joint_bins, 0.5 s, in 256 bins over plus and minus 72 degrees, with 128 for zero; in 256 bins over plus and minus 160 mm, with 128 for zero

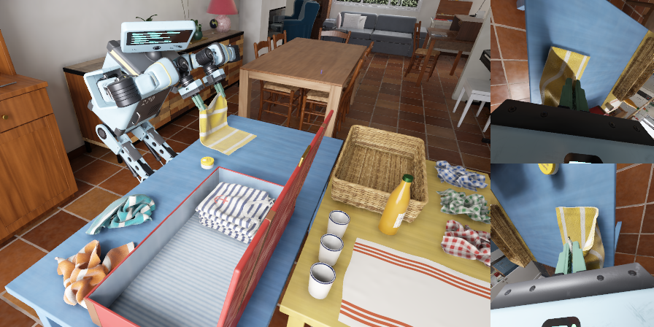R joints 141 36 -85 126 78 -90 0, 488 -103 183, 52 7 -85, -85 1 -52, 4. L joints 137 33 -81 125 76 -94 0, 489 89 183, 53 -7 -84, 85 1 53, 3. Torso joints 288. Base. Camera 1232 -1232 740, -35 77 -54, 90 43 4

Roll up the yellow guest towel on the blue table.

121 129 123 132 118 131 132 0 121 129 123 132 118 131 131 0 128 128 128 128
